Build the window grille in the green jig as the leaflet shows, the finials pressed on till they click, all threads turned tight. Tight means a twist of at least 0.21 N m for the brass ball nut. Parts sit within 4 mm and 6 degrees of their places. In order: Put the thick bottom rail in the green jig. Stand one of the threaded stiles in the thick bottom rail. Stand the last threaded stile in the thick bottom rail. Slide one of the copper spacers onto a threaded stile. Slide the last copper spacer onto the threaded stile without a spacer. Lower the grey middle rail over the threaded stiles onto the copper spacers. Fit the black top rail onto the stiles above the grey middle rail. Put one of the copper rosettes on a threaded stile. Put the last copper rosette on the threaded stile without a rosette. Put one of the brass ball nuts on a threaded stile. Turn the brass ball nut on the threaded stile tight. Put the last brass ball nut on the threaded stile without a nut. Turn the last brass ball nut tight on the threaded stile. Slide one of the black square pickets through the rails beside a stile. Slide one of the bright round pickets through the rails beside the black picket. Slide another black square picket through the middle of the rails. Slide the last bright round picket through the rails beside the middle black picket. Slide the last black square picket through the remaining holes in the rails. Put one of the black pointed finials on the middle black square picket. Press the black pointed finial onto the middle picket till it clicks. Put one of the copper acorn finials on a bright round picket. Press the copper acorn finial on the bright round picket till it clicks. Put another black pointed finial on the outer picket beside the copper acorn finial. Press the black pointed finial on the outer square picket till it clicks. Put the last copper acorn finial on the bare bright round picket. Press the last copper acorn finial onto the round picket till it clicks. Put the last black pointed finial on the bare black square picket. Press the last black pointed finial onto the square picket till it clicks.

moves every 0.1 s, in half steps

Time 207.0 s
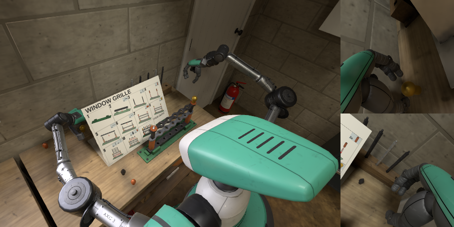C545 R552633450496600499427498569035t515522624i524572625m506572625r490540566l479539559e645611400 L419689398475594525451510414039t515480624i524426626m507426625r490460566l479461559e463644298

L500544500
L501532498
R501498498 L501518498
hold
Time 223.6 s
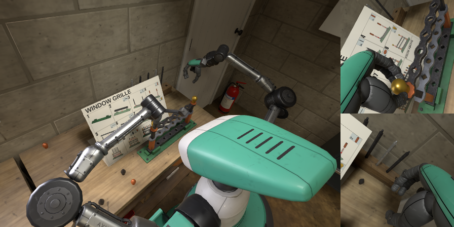C545 R552633450496600499427498569035t515522624i524572625m506572625r490540566l479539559e645611400 L510645375500600498492498400020t516470624i524436625m506435625r491460558l479459553e462608282

L499496502501610498500t499487496i499507498m500507497l500499498
L500496500501612498500t499488497i499506499m500507498r500499499
L500496500501612498500t499488497m500506498r500499499e508550560
L500496500501612498500
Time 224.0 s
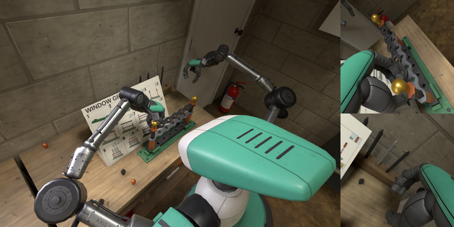C545 R552633450496600499427498569035t515522624i524572625m506572625r490540566l479539559e645611400 L509645375499600499423499436021t516471624i524435625m506435625r490459557l478458551e460621290

L502496501501612498500t499489497i499505498r500499499
L503498499501612498500t498491497m500505498r500499499e547504589
L503496499500612500500t498493498i499504499m500504499
L504496498499608502500t498492498m500505498r499499499e568482586
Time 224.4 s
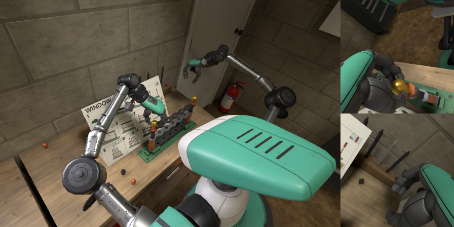C545 R552633450496600499427498569035t515522624i524572625m506572625r490540566l479539559e645611400 L509644376500600500401500511021t515471624i524435625m506435626r490458556l478458551e468624307

L506496499499592502500t500487496i499507498m500507497e564472567
L506496499499572502500t500486496m500508497e555450544
L506498499501562503500i499507498e554420527
Re500500500 L503496499501554503500t499486496i499507498e562404512
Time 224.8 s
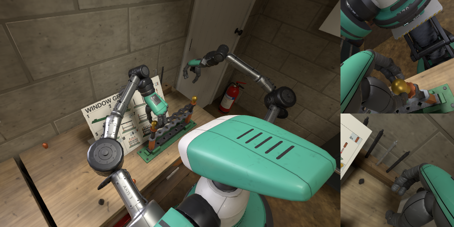C545 R552633450496600499427498569035t515522624i524572625m506572625r490540566l479539559e645611400 L510644376501600499422502563020t516471624i524436625m506436625r489457556l478458551e480615317

L500496500501532503500e544432506
hold
hold
L500496500498492503500t498488497m500506498
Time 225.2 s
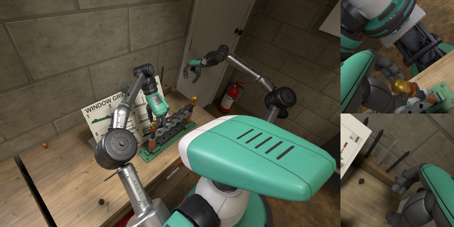C545 R552633450496600499427498569035t515522624i524572625m506572625r490540566l479539559e645611400 L510644376501600499432501573020t516471624i524436625m506436625r489457556l478458551e485607317

L501496498498454503500t499494499i499503499m500503499
L501496498499414504500t501500500i500499500m500501500e435514447
L499496497499394502500t501501500m500499500e415532429
L497496498500388500500t501501500i500498500m500498500e417530418
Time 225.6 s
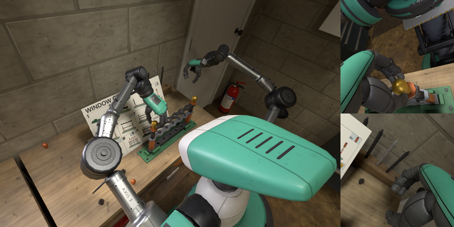C545 R552633450496600499427498569035t515522624i524572625m506572625r490540566l479539559e645611400 L510644376500600499405500531023t516473624i524434625m506435626r489457556l478458551e474609308

L498498499500388500500t501501500i500498500m500497500
L499498497500388500500t500501500i500498500
L501498496499388502500e473458403
L502500497501388503500
